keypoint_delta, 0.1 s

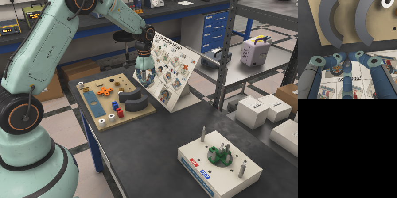R -32 570 944, 0 100 0, 13 0 99, 6, tips 0 -11 146, 9 5 146, -10 6 145. Base. Camera 691, -2 58 82, 100 3 0

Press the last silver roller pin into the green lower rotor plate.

R528491457500499504499499493t500513493i484491490m514491492 B500500500
